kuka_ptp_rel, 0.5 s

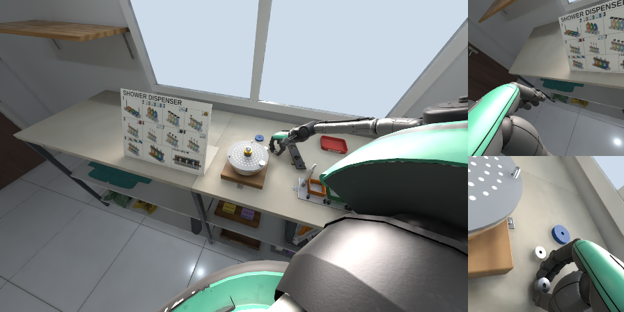R joints 63 87 -96 88 91 -18 -2, 434 -516 15, 0 0 -100, 100 4 0, 17, tips 16 30 124, 24 60 125, 7 64 126, -10 43 56, -22 42 51. L joints 89 66 -52 132 79 -100 60, 380 196 391, 0 0 -100, -100 0 0, 96, tips 15 12 123, 21 -106 124, 4 -106 125, -13 -107 122, -28 -104 102. Torso joints 357. Base. Head -32 45. Camera 82 -43 556, 58 -37 -72, -53 -85 2

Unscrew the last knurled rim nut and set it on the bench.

R: PTP_REL {A1 3.35, A2 7.14, A3 4.75, A4 12.83, A5 -23.82, A6 -10.83, A7 31.43}
R: GRIP(33.9)
R: SET_thumb({thumb_x -0.8, thumb_y -9.0, thumb_z 0.4})
R: SET_index({index_x 0.1, index_y 9.8, index_z 0.0})
R: SET_middle({middle_x 0.0, middle_y 7.0, middle_z 0.1})
R: SET_ring({ring_x 0.6, ring_y -2.9, ring_z 4.3})
R: SET_little({little_x 0.3, little_y -1.8, little_z 6.1})
L: PTP_REL {A1 -0.02, A2 0.10, A3 0.03, A4 0.05, A5 0.04, A6 0.05, A7 -0.02}
